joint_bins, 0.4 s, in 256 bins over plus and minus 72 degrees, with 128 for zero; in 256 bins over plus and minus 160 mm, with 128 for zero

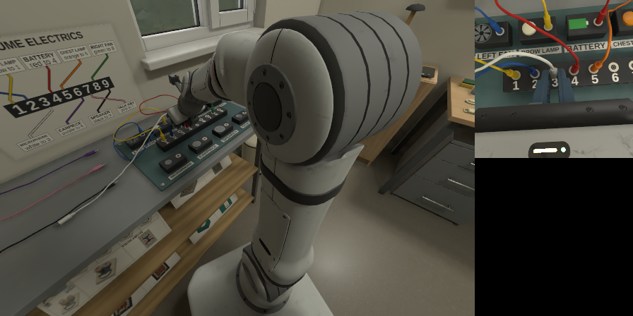R joints -4 -1 117 27 29 -41, 569 82 880, 58 26 -77, 41 -91 1, 11. Torso joints 212. Base. Camera -3 116 1245, 63 -29 -71, -42 -91 0

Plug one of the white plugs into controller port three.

128 131 128 131 125 125 0 128 128 128 128
